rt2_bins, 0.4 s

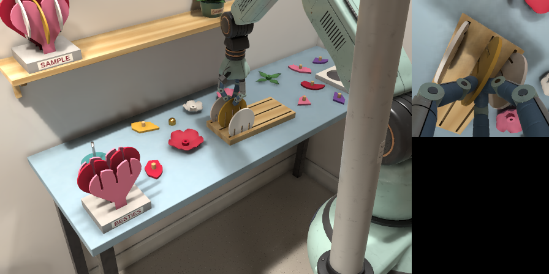R 540 -126 878, 0 0 -100, 100 -9 0, 1, tips 0 -12 146, 6 4 145, -5 4 146. Base. Camera -262 655 1545, 62 -52 -59, -64 -77 1

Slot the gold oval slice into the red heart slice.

0 128 128 173 128 128 128 255 128 128 128 128 128 128 128 128 128 128 128 128
